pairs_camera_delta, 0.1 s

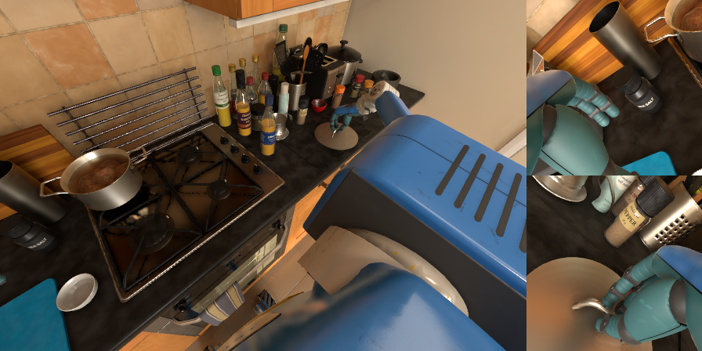R 321 -198 874, 0 64 77, -63 -60 49, 3, tips 15 41 124, 21 66 125, 4 51 126. L -512 165 378, -1 64 77, 83 43 -35, 72, tips 15 -3 125, 21 -91 125, 4 -90 125. Base. Camera 589, 0 -64 -77

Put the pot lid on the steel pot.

R: position x=-3 y=-19 z=-28 rotation rx=+0.1 ry=+0.0 rz=+0.0 grip=-3 thumb thumb_x=+1 thumb_y=+8 thumb_z=-4 index index_x=+0 index_y=-6 index_z=-1 middle middle_x=+0 middle_y=-4 middle_z=-3 | L: position x=+0 y=+0 z=+0 thumb thumb_x=+0 thumb_y=+0 thumb_z=+0 index index_x=-1 index_y=+0 index_z=+0 middle middle_x=+0 middle_y=+0 middle_z=+0 | base forward=+0 left=+0 turn_left=+0.0
